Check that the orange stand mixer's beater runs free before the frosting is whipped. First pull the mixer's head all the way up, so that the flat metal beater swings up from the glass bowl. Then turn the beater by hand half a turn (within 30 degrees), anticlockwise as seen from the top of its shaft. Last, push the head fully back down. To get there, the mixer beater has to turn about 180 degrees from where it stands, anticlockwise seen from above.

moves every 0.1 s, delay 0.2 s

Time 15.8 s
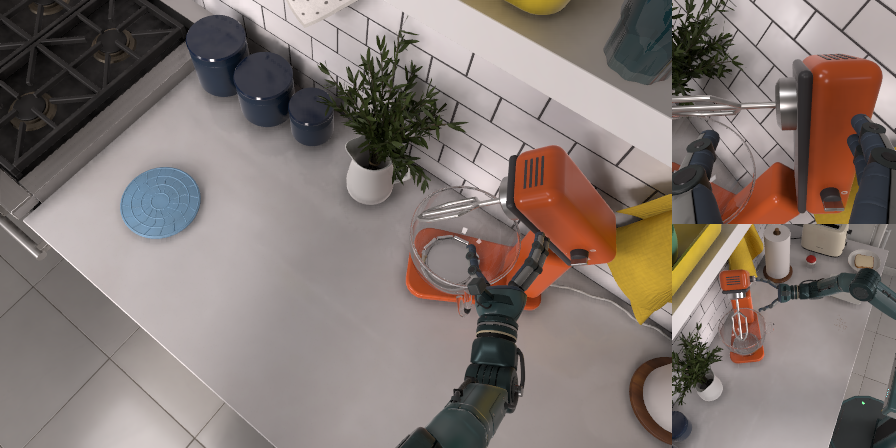C566 R565701330522502598573433485106t500438622i510561623m490561623e517666243

R507476495501499499500
R503487498
R501495499
hold
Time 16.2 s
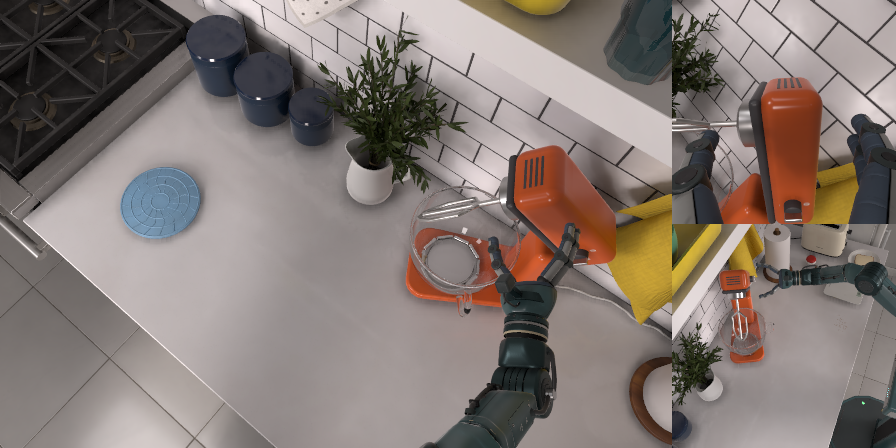C566 R569690328520500598573433485106t500438622i510561623m490561623e518662241

hold
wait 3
R498500500
hold
R498499500
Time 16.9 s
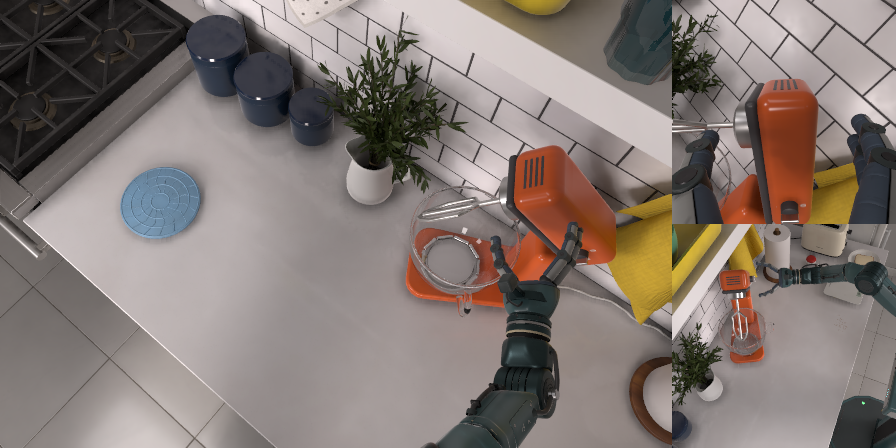C566 R569690328520500598573433485106t500438622i510561623m490561623e518662241

hold
hold
R502499511
R505499524t500505500i500495500m500496500
R506500532t500506500m500495500
